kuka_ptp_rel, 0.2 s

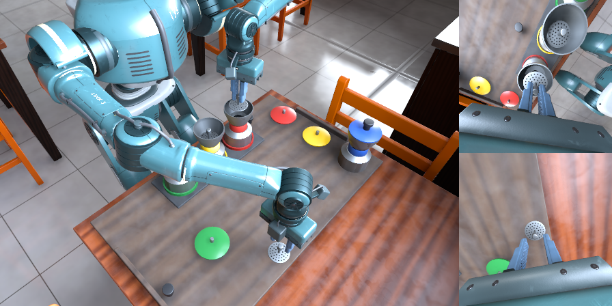R joints 87 3 -98 37 -85 82 -56, 619 -78 74, 0 0 -100, 100 0 0, 31. L joints 118 40 -104 134 -71 78 15, 292 118 190, 0 0 -100, -96 -26 1, 11. Torso joints 334. Base. Camera 785 -415 793, -46 46 -76, 71 70 0

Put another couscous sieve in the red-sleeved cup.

R: PTP_REL {A1 -1.36, A2 -0.19, A3 -0.33, A4 -0.56, A5 -0.42, A6 -1.27, A7 -0.28}
L: PTP_REL {A1 -1.28, A2 -0.06, A3 -1.15, A4 0.64, A5 -2.19, A6 -1.00, A7 0.69}
L: GRIP(0.0)
